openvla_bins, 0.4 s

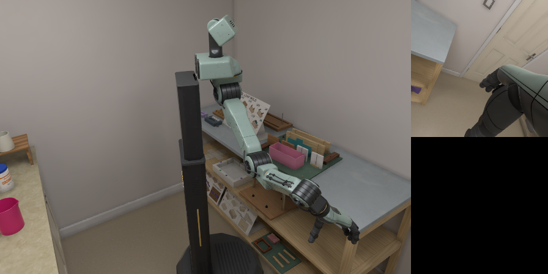R 448 357 1082, 5 88 47, 99 -11 10, 115, tips 19 -13 148, 27 125 149, 5 126 150, -16 126 145. Base. Camera 1080, -5 -88 -47

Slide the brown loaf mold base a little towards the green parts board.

128 128 128 128 128 128 255 128 128 128 128 128 128 128 128 128 128 128 128 128 128 162
